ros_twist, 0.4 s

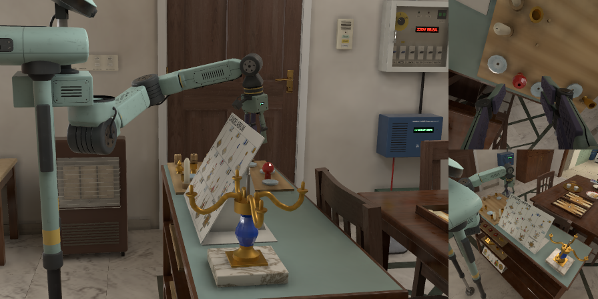R 780 149 162, 13 4 -99, -30 95 0, 56. Base. Camera 139 -1622 515, 28 94 -21, 96 -28 2

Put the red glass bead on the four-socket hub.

twist: {linear: {x: 0.089, y: 0.009, z: -0.085}, angular: {x: -0.01, y: 0.00, z: -0.04}}
gripper: {position: 0.056}
cmd_vel: {linear: {x: 0.000, y: 0.000}, angular: {z: 0.000}}
